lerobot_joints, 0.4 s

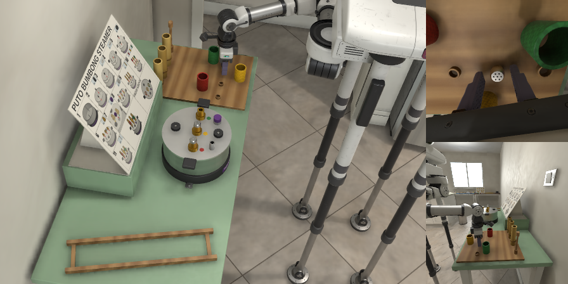R joints 97 85 -102 121 -100 83 15, 569 -237 38, 0 1 -100, 19 -98 -1, 41. Torso joints 630. Base. Camera 437 1314 1481, 6 -63 -77, -99 -16 5
{"j1.pos": 96.6, "j2.pos": 85.3, "j3.pos": -101.5, "j4.pos": 120.9, "j5.pos": -99.7, "j6.pos": 82.6, "j7.pos": 14.6, "grip.pos": 37, "t1.pos": 629.6, "forward.pos": 0.0, "left.pos": 0.0, "turn_left.pos": 0.0}

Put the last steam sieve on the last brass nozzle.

{"j1.pos": 96.6, "j2.pos": 85.3, "j3.pos": -101.6, "j4.pos": 120.9, "j5.pos": -99.7, "j6.pos": 82.6, "j7.pos": 14.6, "grip.pos": 1, "t1.pos": 629.6, "forward.pos": 0.0, "left.pos": 0.2, "turn_left.pos": 0.0}
